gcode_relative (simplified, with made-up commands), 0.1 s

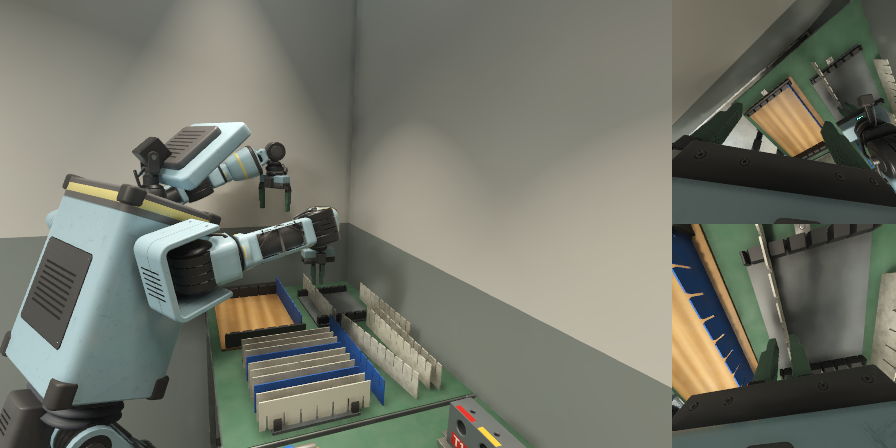R 609 -140 99, 0 0 -100, 85 -53 0, 17. L 617 88 340, -1 0 -100, 12 -99 0, 110. Base. Camera -407 -979 580, 78 59 -20, 61 -79 3

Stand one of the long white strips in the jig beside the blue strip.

T1 G91 G1 X0.4 Y0.9 Z-9.2
